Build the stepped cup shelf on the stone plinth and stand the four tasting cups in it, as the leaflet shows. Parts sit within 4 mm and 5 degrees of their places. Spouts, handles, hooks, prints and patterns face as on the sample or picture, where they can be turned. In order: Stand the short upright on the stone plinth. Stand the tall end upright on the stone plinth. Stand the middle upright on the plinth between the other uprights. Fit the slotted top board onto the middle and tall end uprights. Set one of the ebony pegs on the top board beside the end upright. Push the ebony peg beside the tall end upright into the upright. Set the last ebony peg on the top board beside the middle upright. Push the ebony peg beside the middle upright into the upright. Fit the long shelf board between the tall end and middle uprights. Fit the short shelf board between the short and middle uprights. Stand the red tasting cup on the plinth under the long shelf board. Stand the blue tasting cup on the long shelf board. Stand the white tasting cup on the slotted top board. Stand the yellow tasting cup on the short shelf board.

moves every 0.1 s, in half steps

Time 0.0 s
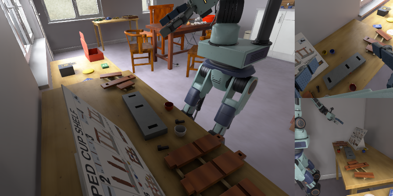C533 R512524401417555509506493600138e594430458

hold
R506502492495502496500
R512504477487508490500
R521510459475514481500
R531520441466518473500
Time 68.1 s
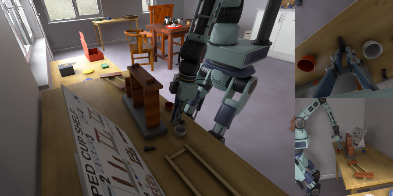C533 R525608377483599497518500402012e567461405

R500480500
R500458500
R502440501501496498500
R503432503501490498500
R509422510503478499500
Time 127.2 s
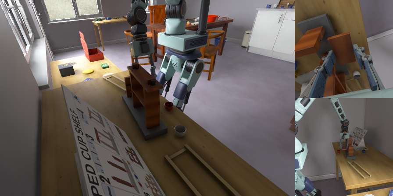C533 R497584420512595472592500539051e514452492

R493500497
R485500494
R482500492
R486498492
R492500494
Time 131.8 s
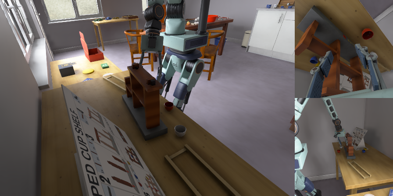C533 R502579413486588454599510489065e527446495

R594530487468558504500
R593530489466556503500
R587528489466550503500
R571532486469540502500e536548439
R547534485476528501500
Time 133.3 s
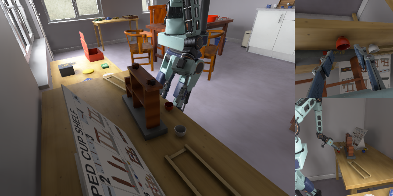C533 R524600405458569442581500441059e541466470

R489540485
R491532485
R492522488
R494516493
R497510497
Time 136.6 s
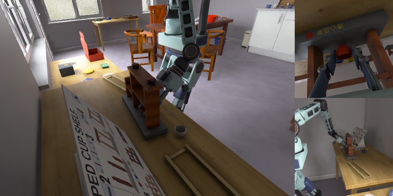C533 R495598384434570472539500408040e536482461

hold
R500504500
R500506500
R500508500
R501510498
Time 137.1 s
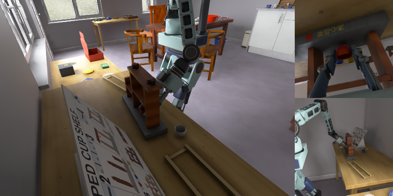C533 R495599384434570472539500408040e536483461

R501508498
R502506501
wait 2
R500502500
hold
R500502500500500500514
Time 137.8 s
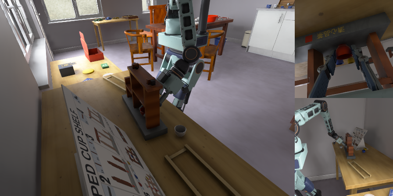C533 R495600384434570471539500408040e536484460

hold
hold
hold
hold
hold
R517494507
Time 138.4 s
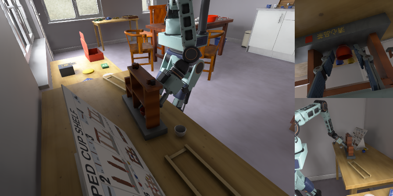C533 R495600384434570471539500408055e536484460

R534486516
R549480523
R552476526
R552462526497500497500
R546448526494500493500
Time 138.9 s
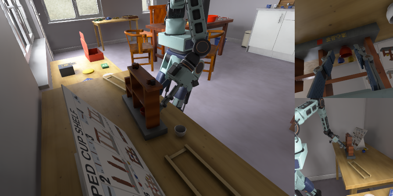C533 R507594390435570470540498408055e542476464

R532422526489502489500
R520400526485504485500e496408568
R513386525482504482500e491400585
R509382525481502479500
R502384527480500481500
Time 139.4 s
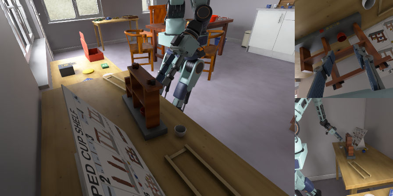C533 R514567396445573460537479410055e540452484

R490386530481496483500
R463404537485482494500
R431426541490468504500
R410454540497462512500
R398474536504460517500
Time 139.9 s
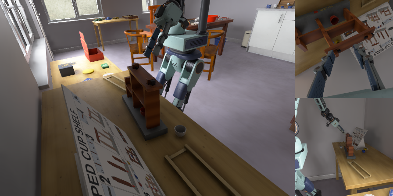C533 R501544407458569441554467423055e537435512

R392488526513464521500
R389494517518472520500
R406504498516478518500
R424514486514482512500e494518456
R432518481513484510500e509522443
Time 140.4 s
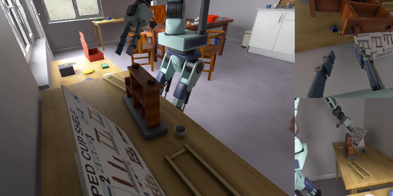C533 R474544410463571440577487437055e532437510

R448528470508482506500e481526447
R460542460504482500500e446532454
R463552454502480494500e434540455
R467566445499474493500e418554453
R464580440494468493500e403570453
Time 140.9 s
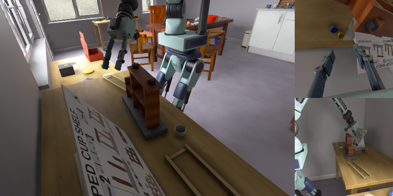C533 R463556399476574437588489454055e519447496

R454590448491464501500e391582461
R448590463486462507500e393588471
R445586477483460515500
R443584487482460518500
R454574490485470515500
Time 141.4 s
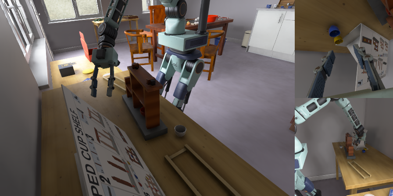C533 R449581389496566425599494490055e493471488

R469564487488480512500
R485548483492490508500
R493532486
R499514491
R502504496
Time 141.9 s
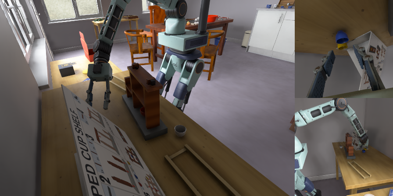C533 R444592386500561421600500500055e485485485

hold
hold
R499516493500500500504
R500530485
R500542478
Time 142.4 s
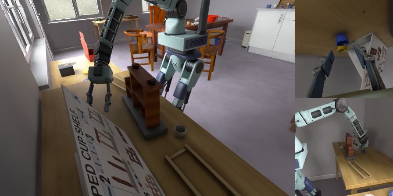C533 R445596385500561421600500500059e485488484

R500542478
R500536480500500500500
R501528483
R499522487
R500518489
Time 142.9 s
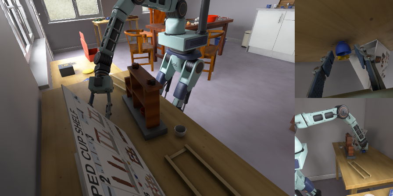C533 R445605379500561421600500500059e484498481

R500508494
hold
R500500500
hold
R500500500500500500478
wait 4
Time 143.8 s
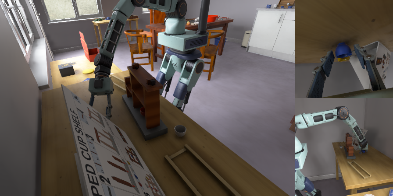C533 R445606379500561421600500500059e484499480

hold
hold
hold
hold
hold
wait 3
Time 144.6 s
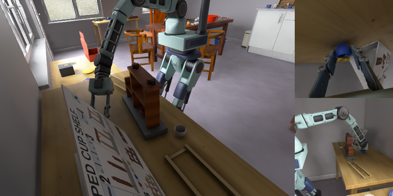C533 R445606379500561421600500500041e484499480

R500502500e484506513
Re471506529
Re469506533
Re473508528
R500486500
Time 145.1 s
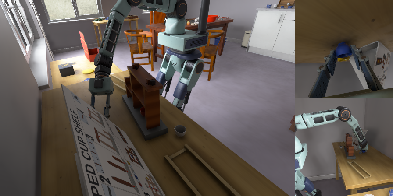C533 R445606379500561421600500500041e478500486

R502466501
R504446500
R506436502502500501500
R511424505503502503500
R521412511503502503500
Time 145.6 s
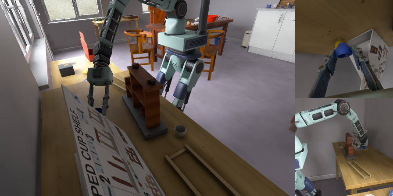C533 R446591379498562421600501499041e481488489

R530402517504504506500
R537392520506506507500
R546390519508512506500
R554394516509522504500
R562410508509536499500e570418529
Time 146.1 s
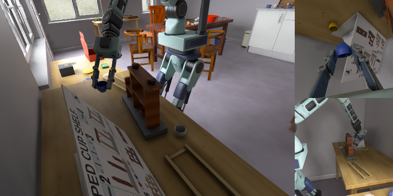C533 R457563384487566426599507488041e496460496

R568428504509550493500e568438519
R575444507509558489500e582450501
R580450510507560488500e583460493
R586452518504558491500
R591456527499554493500
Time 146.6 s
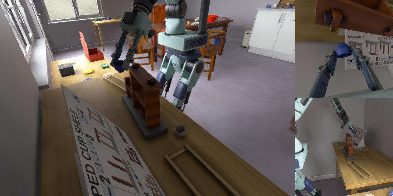C533 R477546386459573445581501441041e517447498

R598470530496546494500
R607492529497536497500
R609520524500528500500
R606546516500522504500
R580574505498522510500
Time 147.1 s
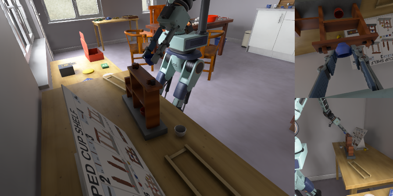C533 R505547393444572459558499419041e533445493

R554596496495524513500
R518596488492524514500
R492582484492520514500
R467556480494512508500
R452532476497506503500
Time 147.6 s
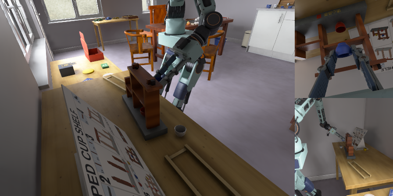C533 R509569390428562468541500409041e541464472

R444512474
R443504476500500500500
R455502479
R469500485
R483500493
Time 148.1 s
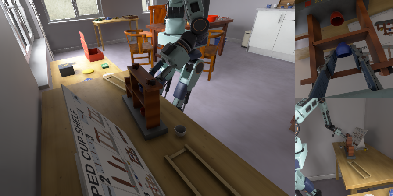C533 R496571384428562469540500408041e535468470

hold
R500500500
hold
hold
R500502500
R500504500
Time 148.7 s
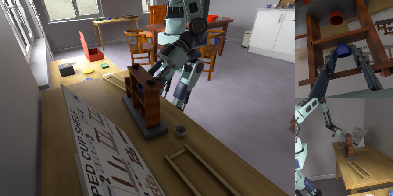C533 R495572384428562468540500408041e535468470

R500508500
R500508500
R500508500
R500506500
hold
hold
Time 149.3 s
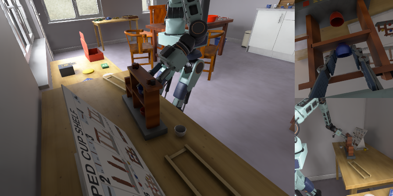C533 R495573384428562468540500408041e535469469

R500504500500500500513
hold
hold
hold
hold
hold
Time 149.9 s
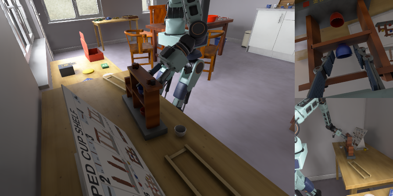C533 R495574384428562468540500408054e535469469

R516494509
R536486517
R552480522
R557478524500498500500
R556472526498492499500
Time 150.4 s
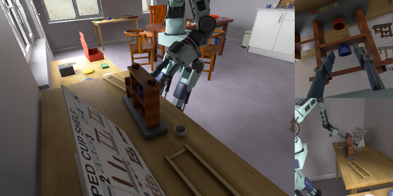C533 R505570388428561468541499409055e539465471

R555466523494480498500
R548462514490460494500
R542462502489440491500
R539474490495428491500
R542492478503424493500
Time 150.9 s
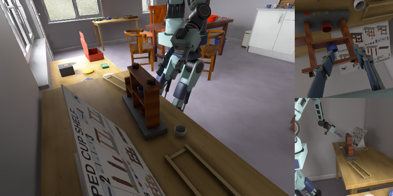C533 R518560390453561436575490435055e538449487

R538514466512426496500
R532532459518428499500
R522550448525430502500
R511560442530436506500
R505570437532444507500
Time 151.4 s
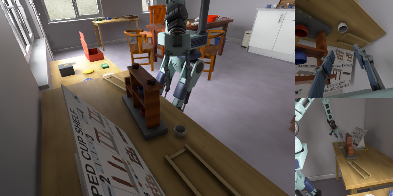C533 R526570379498575434600497494055e525453485

R499572439530454506500
R497568451524466506500
R496560462517480505500
R501546477507490503500
R503532488
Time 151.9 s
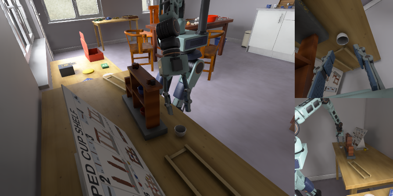C533 R525587367511587452598500521055e527471469

R500516496
hold
hold
hold
R502518496500500500504
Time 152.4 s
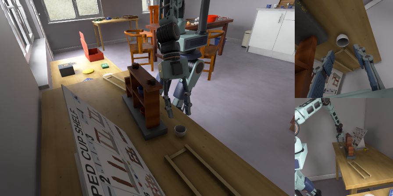C533 R525590366511586451598500521055e527473468

R502538490
R504548486
R504548484
R505542487
R503534488
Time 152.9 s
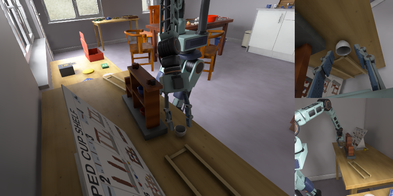C533 R526602362511587451598500521059e526482463

R502526490
R500520494
R502512496
hold
hold
hold
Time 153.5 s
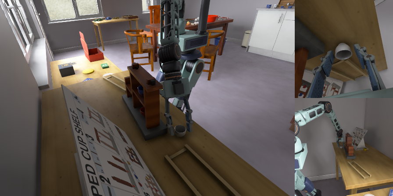C533 R527605361511587451598500521059e526486461

R500500500500502500479
hold
hold
hold
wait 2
R500500500500500500495
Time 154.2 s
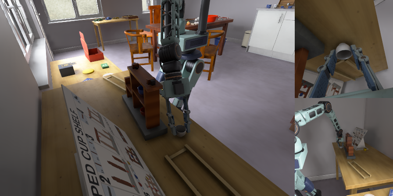C533 R527605361510587451598500520041e527486461

hold
hold
hold
hold
R499480502
R499458502
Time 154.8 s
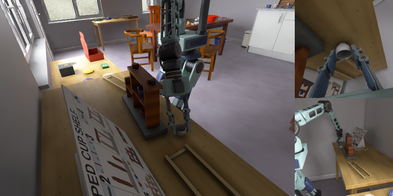C533 R527602361510586451598500520041e527485462

R500440506
R498434514500502500500
R491422533500504500500
R486412555502508501500
R481406568503510499500
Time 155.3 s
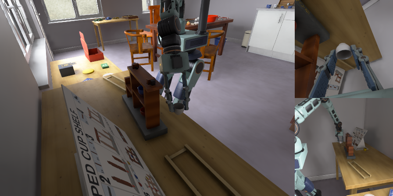C533 R525582370508586450599500516041e529468471

R476402574503512499500
R469402574503514499500
R465398570503516499500
R455394561502518501500e533436577
R447398549502520501500
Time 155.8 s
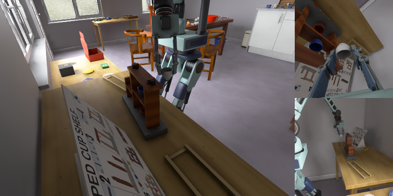C533 R515554389501586450600500501041e534446493

R435404527503524499500
R420414506502526501500
R418442479500524500500
R427476461498520499500
R454520466499512502500
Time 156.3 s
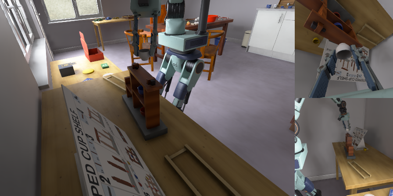C533 R495539386491587451598499481041e535443496

R480548481
R495548491497502501500
R498534495
R499516497
hold
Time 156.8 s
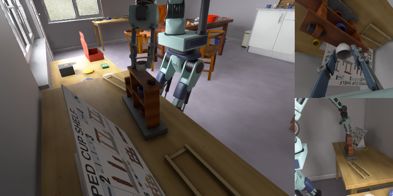C533 R494548384490586451598500479041e533447491

hold
R502508501
R502516501
R500516500
R500512500
R500508500
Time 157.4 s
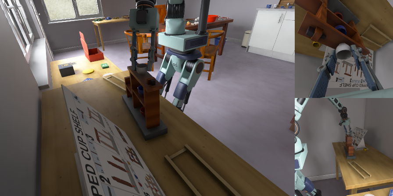C533 R494551384490586451598500480041e532448490

R500504500
hold
hold
R500504500500500500520
hold
hold
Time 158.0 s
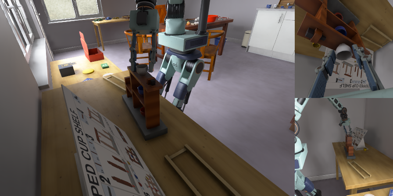C533 R494552384490586451598500480055e532448489

hold
hold
hold
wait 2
R502482510
R503464519
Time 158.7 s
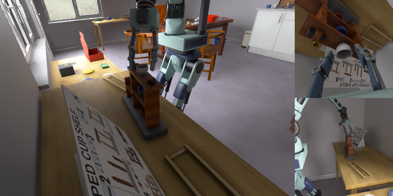C533 R494549385490586450598500480061e532447491

R499448519
R488448508500502500500
R463462474497504501500
R436480441495506502500e480534455
R416504420495506502500e469556435
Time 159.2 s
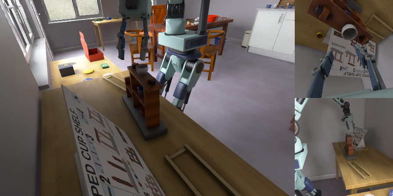C533 R484539379487585449597500476061e532448490

R411516417492508503500
R406532424490510502500
R406546435490510504500
R410568452490510504500
R420586469488510504500
